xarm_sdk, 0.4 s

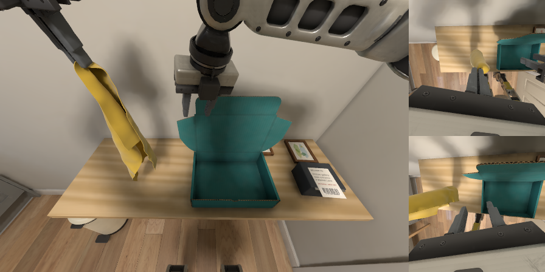R 405 19 351, 21 20 -96, 24 -96 -15, 45. L 387 219 473, 24 0 -97, -25 -97 -6, 2. Base. Head 0 45. Camera 121 0 545, 71 0 -71, 0 -100 0
right.set_servo_cartesian([404.8, 18.5, 350.9, -171.1, -14.7, 11.7])
right.set_gripper_position(345)
left.set_servo_cartesian([386.6, 218.6, 473.3, -176.3, -13.3, -15.1])
left.set_gripper_position(17)
base.move(0.0, 0.0, 0.0)
head.move(0.0, 45.0)

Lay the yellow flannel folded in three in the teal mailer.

right.set_servo_cartesian([398.9, 53.7, 329.4, -162.1, -40.5, 27.6])
left.set_servo_cartesian([386.7, 218.7, 472.7, -183.5, -13.4, 16.5])
left.set_gripper_position(0)
base.move(-0.1, 0.0, 0.0)
head.move(0.1, 44.9)
